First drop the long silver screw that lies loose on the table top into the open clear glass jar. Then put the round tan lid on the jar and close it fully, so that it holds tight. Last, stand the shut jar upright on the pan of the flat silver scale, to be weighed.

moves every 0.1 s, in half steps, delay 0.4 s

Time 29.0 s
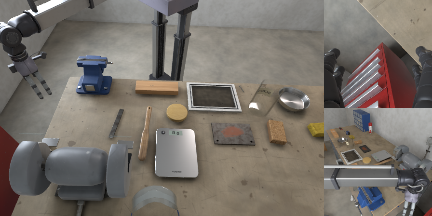C552 R370667411500600500569500428126t518426647i518574647m482574647r482426647e384606431

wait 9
R504500498
R525500488500498500500t500506500i500494500m500494500r500506500
R551500474500494500500t500512500i500489500m500489500r500511500
R578500461500492500500t500511500i500489500m500489500r500511500
R596500452500490500500t500509499i500490499m500490499r500511499
R601500451500490500500t500506500i500489500m500489500r500511500
R607500450500490500500t500505500i500489500m500489500r500511500
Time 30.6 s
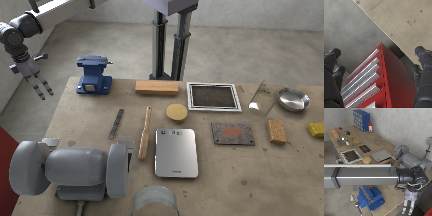C552 R373667409500600500570500429124t518430647i518570647m482570647r482430647e386606430

R604500455500490500500t500505500i500488500m500488500r500512500
R609500458500488500500t500507500i500489498m500489498r500511498
R610500466498488499500t500508500i500492497m500492497r500508497
R613500476498490499500t500508500i500495496m500495496r500505496
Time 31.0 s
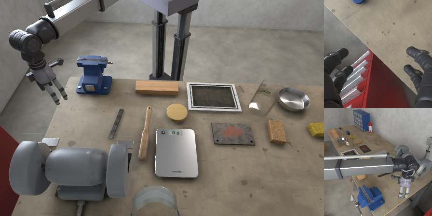C552 R393667399500600500575500434097t518442647i518556647m482556647r482445647e403606422

R611500486501490498500t500509497
R614500496501490498500t500501500i500495499m500495499r500505499
R616500507500490500500t500509500i500481497m500481497r500518497
R614500517498490499500t500504500i500496500m500496500r500504500
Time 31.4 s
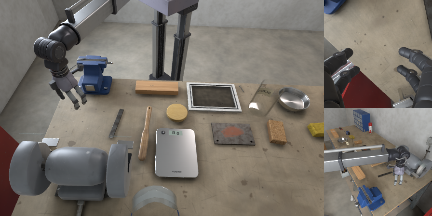C552 R416667390499600500580500441076t518451647i518543645m482543645r482458645e423606414

R610500527498488499500t500512498i500490498m500490498r500510498
R608500533500488500500t500515496i500487496m500487496r500513496
R611500537501490498500t500497498i500509501m500509501r500491501
R608500537501490498500
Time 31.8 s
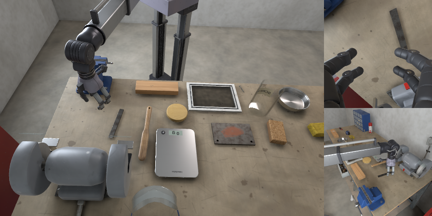C552 R441667390499600500585501447057t518459646i518532642m482532642r482468642e445606413

R609500538500490500500
R606500536500490500500t500496499i500507500m500507500
R611500537501490498500
R609500538501488498500
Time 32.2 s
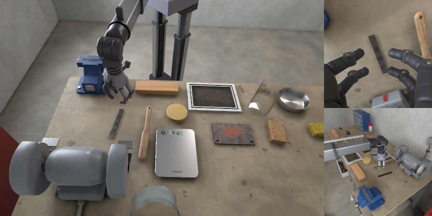C552 R465667397500600500589500454048t518466643i518530642m482530642r482470641e466606420

R608500537500490500500r500499500
R609500538498490499500
R611500537499490497500
R606500536501490498500
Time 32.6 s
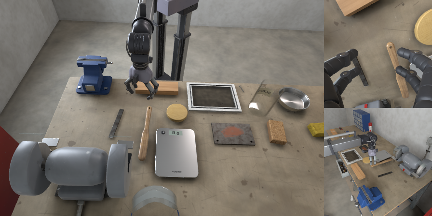C552 R488667404500600500592500460065t518459643i518541643m482541643r482460643e487606428

R608500537500488500500
R608500537500488500500
R609500538501490498500
R609500538501490498500
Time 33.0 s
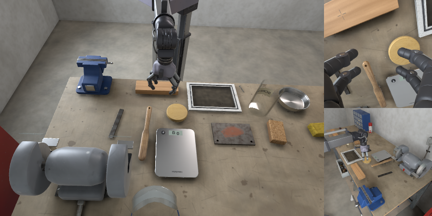C552 R511667412500600500595500468066t518459642i518541642m482541642r482459643e507606437

R608500537500490500500
R606500536500490500500
R606500536501490498500
R611500537501488498500
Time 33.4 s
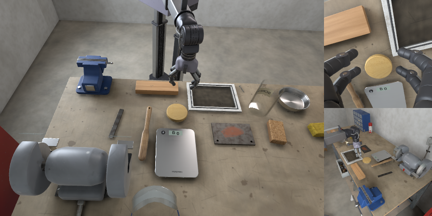C552 R535667420500600500597500476066t518459642i518541642m482541642r482459643e527606444

R609500536501488498500
R608500537499490497500
R609500538498490499500
R608500537500490500500
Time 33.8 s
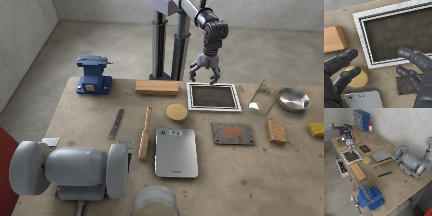C552 R558667428499600500599501483066t518459642i518541642m482541642r482459643e548606451

R608500537501490498500
R609500538501490498500
R609500538500490500500
R604500535500488500500
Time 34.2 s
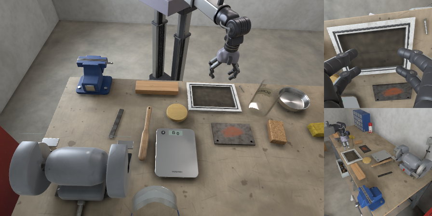C552 R581667436499600499600500491066t518459642i518541642m482541642r482459643e568606457

R585500529501490498500
R559500521
R529500510501498498500
hold
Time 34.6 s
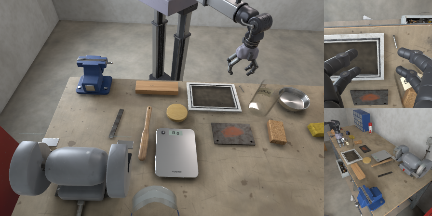C552 R605667443499600500600501499066t518459642i518541642m482541642r482459643e588606464

R500500500
hold
R500500500499500502500t500502497i500497496m500497496r500502496
R501500498500500507500t500506493i500491489m500491489r500508489
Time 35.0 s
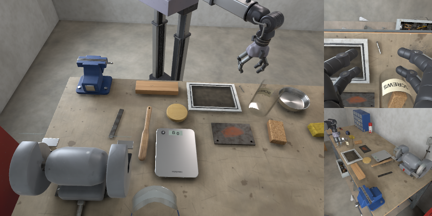C552 R615667447500600500600500502066t518459642i518541642m482541642r482459643e600606467

R502500497499498512500t500512489i500488489m500488489r500512489
R502498497500498514500i500489492m500489492r500511492
R504498498499498516500t500506495i500490497m500490497r500510497
R504498498498498513500i500490499m500490499r500510499
R501498498500500510500t500503499i500490500m500490500r500511499
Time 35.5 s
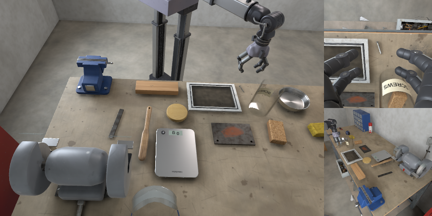C552 R615667447498600500600502502058t518462639i518536638m482536638r482463638e601606467

R500498500501500506500t500506500i500495500m500495500r500505500
Rt500507500i500496500m500496500r500504500
R500500500t500507500i500499500m500499500r500501500
Rt500503498i500492497m500492497r500508497
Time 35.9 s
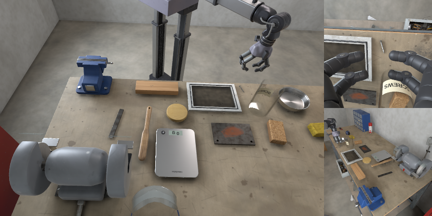C552 R616667446488599499599512504035t518472631i518523630m482523630r482476631e608606466

Rt500501500i500499500m500499500r500501500
R500508500t500501500i500499500m500499500r500501500e500508500
R500522500t500507497i500492496m500492496r500508496e500524500
R500540500t500502501i500501501m500501501r500499501e499536502
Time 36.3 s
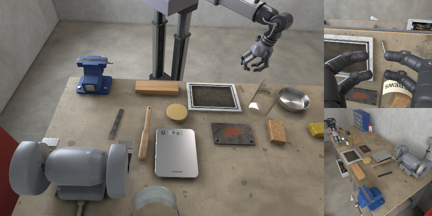C552 R616667446485599500599515504022t518479631i518517630m482517630r482483631e609606466

R500552500t500501501e499544502
R500558500t500499502e497546501
R500560500i500503501m500503501r500497501e497546501
R500558500e499544502
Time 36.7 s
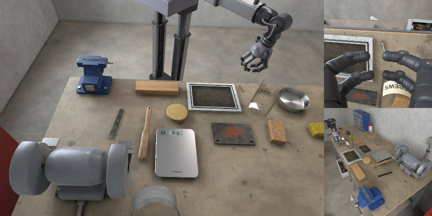C552 R616669446485599500599515504014t518483629i518513629m482513629r482487629e609608466

R500556500e500544500
R500556500e500544500
R500552500e502546501
R500542500e504542501
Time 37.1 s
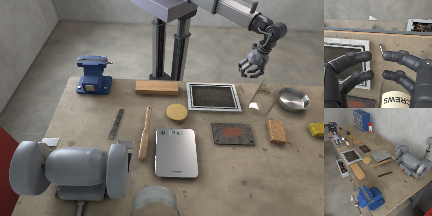C552 R616679446486599500599514504015t518484631i518515631m482515631r482485631e609618466

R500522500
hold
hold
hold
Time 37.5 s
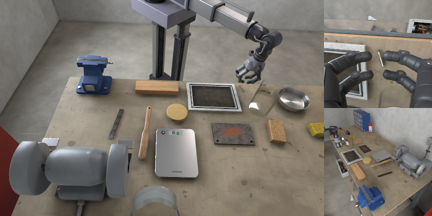C552 R616689446486599500599514504016t518484631i518516631m482516631r482484631e609628466

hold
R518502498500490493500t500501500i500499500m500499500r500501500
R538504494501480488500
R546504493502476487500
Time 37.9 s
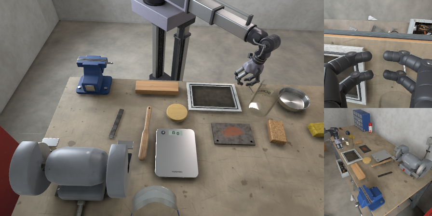C552 R616691446485599500599515504016t518484631i518516631m482516631r482484631e609631466

R545504494503476485500
R537502496503480485500
R529500496502484489500
R517500497502492494500
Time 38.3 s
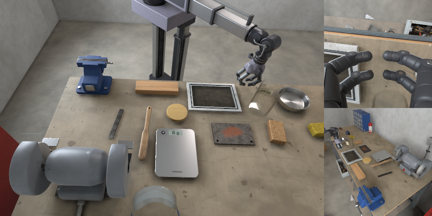C552 R620692446489599499599511511015t518484631i518515631m482515631r482485631e610631466

hold
hold
hold
R500498500
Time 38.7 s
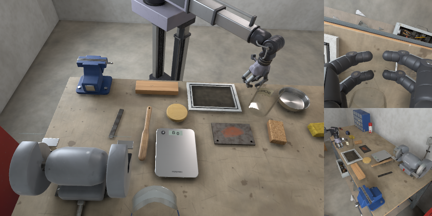C552 R628692444499600500597501526014t518485631i518515631m482515631r482485631e613631464

R500494500
hold
hold
hold
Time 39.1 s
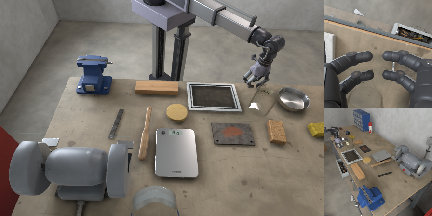C552 R629692444500600500596500527014t518485631i518515631m482515631r482485631e613631463

R522500500
R543500500
R547500498
R536500498
R519500501
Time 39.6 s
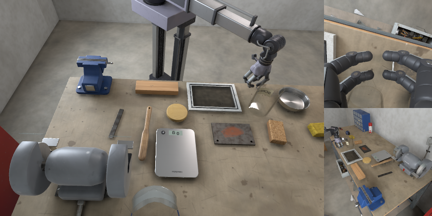C552 R629692444500600500596500527014t518485631i518515631m482515631r482485631e613630463

hold
hold
hold
R499500502
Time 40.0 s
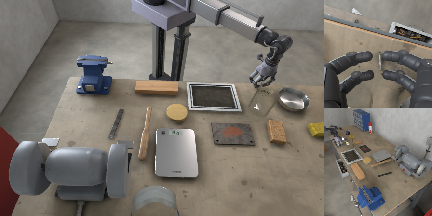C552 R637692444500600500596500527014t518485631i518515631m482515631r482485631e621630463

R498500506
R497500508
R498500506
hold
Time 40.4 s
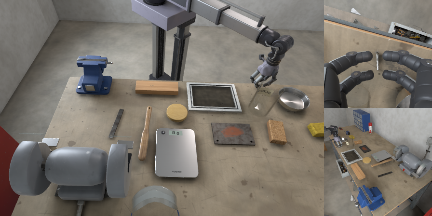C552 R638692444500600500596500527014t518485631i518515631m482515631r482485631e621630463

hold
hold
R500504500
R500518500e502518501
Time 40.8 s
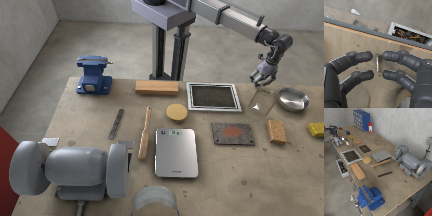C552 R638691446500600500596500527014t518485631i518515631m482515631r482485631e621630464

R500534500e501534503
R500544500e500542500
R500538500e500538500
R500522500e500524500
R500508500
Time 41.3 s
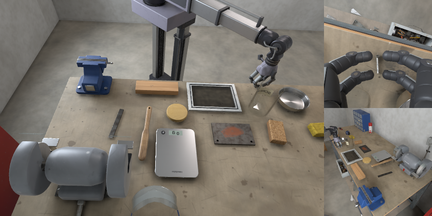C552 R638694446500600500596500527014t518485631i518515631m482515631r482485631e621631464

hold
hold
Rt500504501i500496501m500496501r500504501
hold
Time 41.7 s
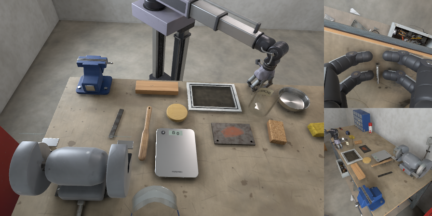C552 R638700446500600500596500527014t518485630i518515630m482515630r482485630e621639464

Rt500504500i500495500m500495500r500505500
Rt500503500i500495500m500495500r500505500
Rt500503500i500495500m500495500r500505500
Rt500503501i500496501m500496501r500504501
Rt500503501i500496501m500501501r500499501
Rt500504500
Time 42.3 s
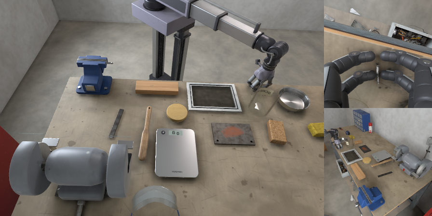C552 R638700446500600500596500527005t518489630i518511630m482511630r482489630e621639464

Rt500499500i500499500m500499500r500501500
Rt500501499i500496498m500495498r500505498
Rt500502498i500495497m500494497r500506497
hold
Rm500495498
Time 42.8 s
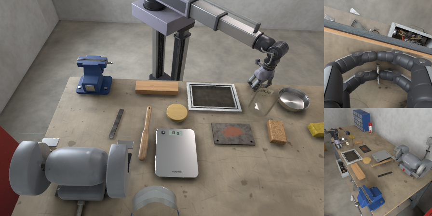C552 R638700446500600500596500527000t518493630i518506630m482508630r482492630e621639464

Rr500505498
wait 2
R500498500
R500490500e500490500
R500478500e500478500
R500466500e500466500
R500456500e500460500
R500448500e500454500
R500442500e500454500
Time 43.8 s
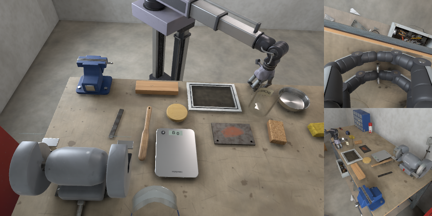C552 R638700446500600500596500527000t518493630i518505630m482507630r482493630e621638464

R500442500e500456500
R500440500t500501500i500498499m500497499r500503499e500456500
R500442500e502454501
R500444500e502456501
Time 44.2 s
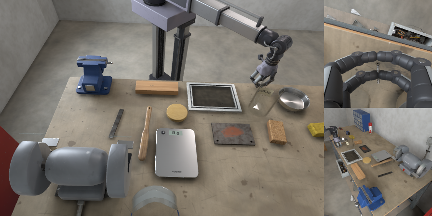C552 R638691446500600500596500527000t518493630i518505630m482507630r482493630e621630464

R500440500e500456500
R500440500t500501499e500454500
R500444500e500456500
R500440500t500500499i500499499e500454500
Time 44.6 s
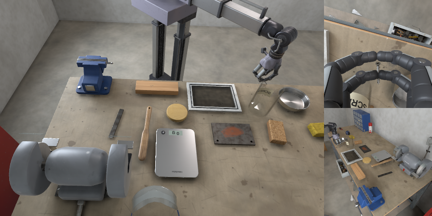C552 R638681446500600500596500527000t518493630i518505630m482507631r482493631e621620464

R500442500e500456500
R500442500t500501499i500498499e502456501
R500440500e502454501
R500440500e500454500
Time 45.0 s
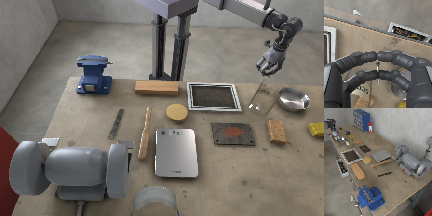C552 R638671446500600500596500527000t518492630i518505630m482507631r482493631e621610464

R500442500e500456500
R500448500e500454500
R500458500e500458500
R500474500e500474500
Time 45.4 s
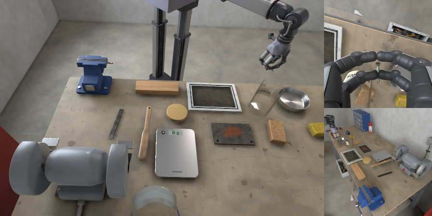C552 R638661446500600500596500527000t518492630i518505630m482507631r482493631e621600464

hold
hold
hold
R495500475500508500500
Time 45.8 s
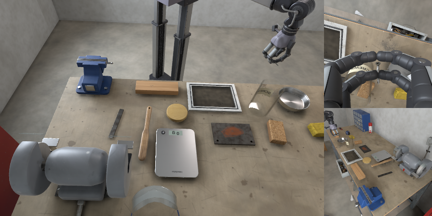C552 R638652446500600500596500527000t518492630i518505630m482507631r482493631e621590464

R488500446500516500500
R480500419500524500500
R478500405500530500500
R477500399500534500500
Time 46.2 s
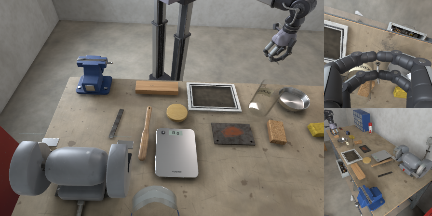C552 R638651446500600500596500527000t518492630i518505630m482507631r482493631e621589464

R477500399500532500500
R481500422499524502500
R487500445497518501500
R494500474498510499500
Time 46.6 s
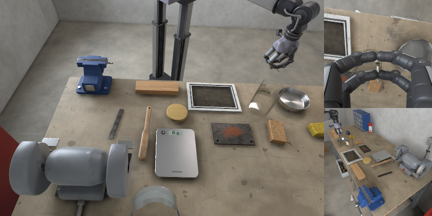C552 R634651431500600500599500511000t518492630i518505630m482507631r482493631e618589450

hold
hold
hold
hold
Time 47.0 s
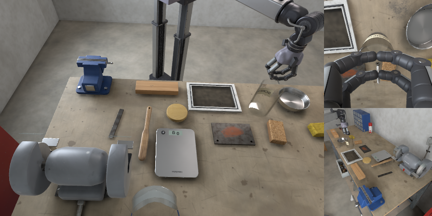C552 R630651413500600500600500491000t518492630i518505630m482507631r482493631e616589434

Rt500501501m500498499
Rt500496505i500506507m500504505r500496505
Rt500475517i500527518m500526517r500474517
Rt500450518i500547518m500546518r500454518
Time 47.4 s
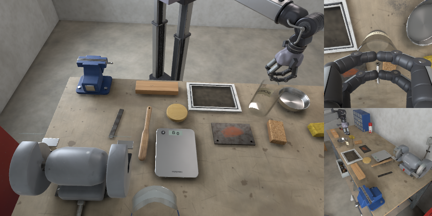C552 R629651412500600500599500490000t518492630i518505630m482507631r482493631e615589433

R500500500t500446510i500556510m500555510r500445510
Rt500463501i500540501m500539501r500461501
Ri500521497m500521497
Rt500491498i500512497m500512497r500488497
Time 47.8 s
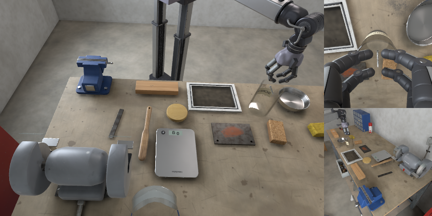C552 R629651412500600500599500490027t518477643i518520643m482521643r482479643e615589433

Ri500507498
R498500499t500500499i500501499m500500499r500499499
R478500497500504500500t500507500i500496500m500496500r500504500
R450500492500510500500i500495500m500495500r500505500
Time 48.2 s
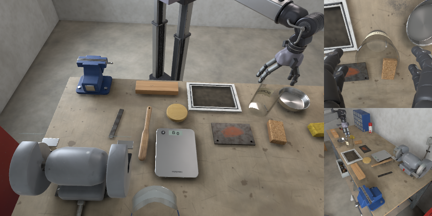C552 R629651412500600500599500490122t518430648i518568648m482568648r482432648e615589433

R420500489500514500500t500502500i500499500m500499500r500501500
R399500484500518500500t500507502i500488503m500487503r500512503
R390500481500520500500t500500499i500498500m500499500r500501500
R387500481500522500500t500505501i500489502m500489502r500511502
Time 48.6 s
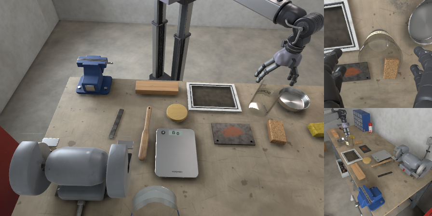C552 R626651412500600500599500488122t518432647i518570647m482569647r482431647e613589433

R389500482502522501500t500496498i500505498m500504498r500496498
R390500483501520503500t500498499i500504498
R389500482499520502500t500497499i500506498m500506498
R387500481500520500500
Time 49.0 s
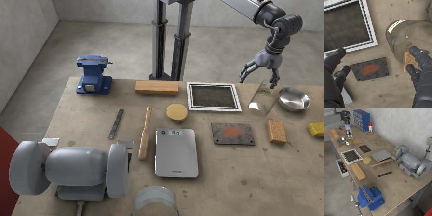C552 R605651409501600500597499474111t518436648i518563648m482563648r482437648e595589431

R387500481500522500500
R389500482499522502500
R389500482499520502500
R389500482500520500500
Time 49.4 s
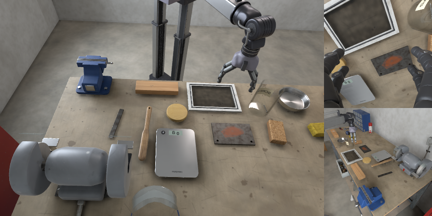C552 R581651405500600500592500460116t518434647i518566647m482565647r482434647e574589429

R387500481500520500500
R389500482500520500500
R391500482501522503500
R391500482501520503500
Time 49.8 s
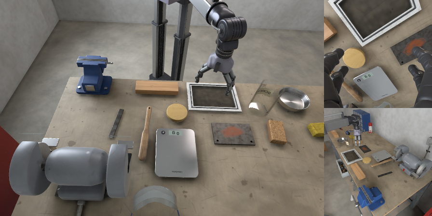C552 R557650402500600500584500446117t518433647i518566647m482566647r482434647e552589426

R409500484500516500500
R432500490500512500500
R465500495499508502500
hold
